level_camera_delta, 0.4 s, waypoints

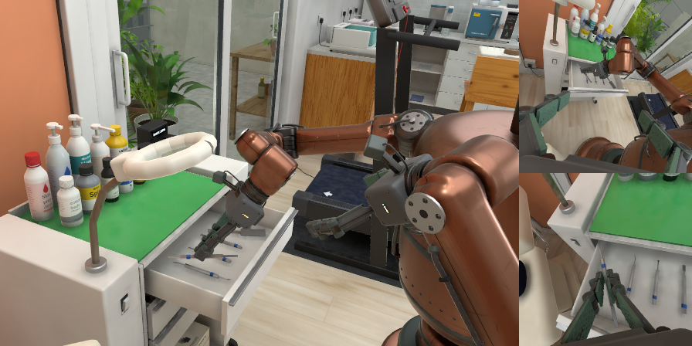R -92 605 808, -58 81 -7, -11 0 99, 9. L 163 357 624, -39 60 70, 72 -28 64, 138. Camera 1485, 3 44 90, 100 -7 0

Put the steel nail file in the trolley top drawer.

R501573500500500500491 L500500500
